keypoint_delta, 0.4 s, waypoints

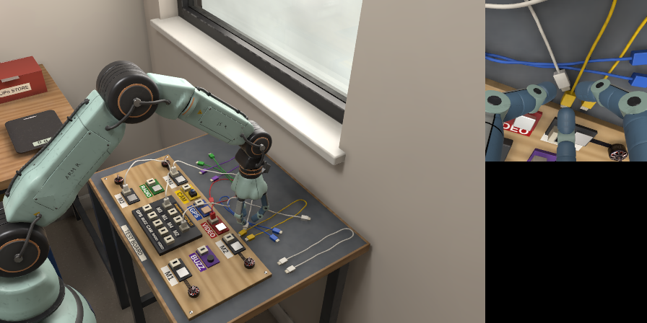R 15 889 904, -5 100 -7, 48 -4 -88, 21, tips 0 -19 146, 16 9 147, -16 9 146. Base. Camera 934, 0 61 79, 100 0 0

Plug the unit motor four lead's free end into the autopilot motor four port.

R500511500501501500501501500t500499500i501500500m500500500 B501500500
